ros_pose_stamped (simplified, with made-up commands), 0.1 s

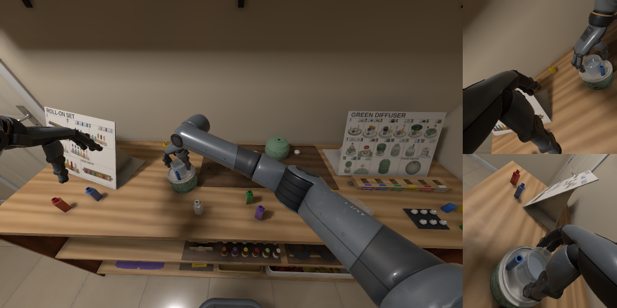R 576 234 120, -1 -1 -100, 26 97 -1, 69, tips 17 4 124, 27 89 125, 6 89 125, -13 40 66. L 427 428 291, -1 1 -100, -100 0 1, 96, tips 17 13 122, 29 -106 123, 6 -107 125, -18 -107 121. Base. Head 2 43. Camera 133 3 604, 73 2 -68, 3 -100 0
right_pose: {position: {x: 0.5759, y: 0.2336, z: 0.1203}, orientation: {x: -0.129, y: -0.992, z: 0.004, w: 0.006}}
right_gripper: {position: 0.0685}
right_thumb: {thumb_x: 0.0170, thumb_y: 0.0041, thumb_z: 0.1236}
right_index: {index_x: 0.0274, index_y: 0.0891, index_z: 0.1249}
right_middle: {middle_x: 0.0056, middle_y: 0.0892, middle_z: 0.1250}
right_ring: {ring_x: -0.0131, ring_y: 0.0403, ring_z: 0.0665}
left_pose: {position: {x: 0.4268, y: 0.4281, z: 0.2914}, orientation: {x: -0.707, y: 0.707, z: 0.005, w: 0.002}}
left_gripper: {position: 0.0960}
left_thumb: {thumb_x: 0.0169, thumb_y: 0.0127, thumb_z: 0.1219}
left_index: {index_x: 0.0291, index_y: -0.1060, index_z: 0.1235}
left_middle: {middle_x: 0.0056, middle_y: -0.1069, middle_z: 0.1246}
left_ring: {ring_x: -0.0180, ring_y: -0.1070, ring_z: 0.1210}
base: {forward: 0.0000, left: 0.0000, turn_left: 0.000}
head: {pan: 0.029, tilt: 0.752}

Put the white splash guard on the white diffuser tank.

right_pose: {position: {x: 0.5761, y: 0.2328, z: 0.1361}, orientation: {x: -0.130, y: -0.992, z: 0.004, w: 0.006}}
right_gripper: {position: 0.0686}
right_thumb: {thumb_x: 0.0170, thumb_y: 0.0047, thumb_z: 0.1236}
right_index: {index_x: 0.0279, index_y: 0.0900, index_z: 0.1249}
right_middle: {middle_x: 0.0056, middle_y: 0.0894, middle_z: 0.1250}
right_ring: {ring_x: -0.0131, ring_y: 0.0403, ring_z: 0.0667}
left_pose: {position: {x: 0.4268, y: 0.4279, z: 0.2915}, orientation: {x: -0.707, y: 0.707, z: 0.005, w: 0.002}}
base: {forward: 0.0000, left: -0.0001, turn_left: 0.000}
